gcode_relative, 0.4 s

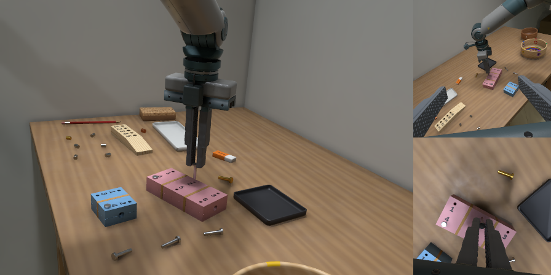R 683 -539 81, 0 0 -100, 0 -100 0, 11. L 602 -125 414, 20 -86 -47, -98 -19 -7, 128. Camera 11 -798 392, 89 32 -34, 36 -93 7

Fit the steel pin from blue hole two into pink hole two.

T1 G91 G1 X0.8 Y-0.1 Z-8.4 A0.0 B0.0 C0.0 S0.0
T2 G91 G1 X0.0 Y-0.1 Z0.0
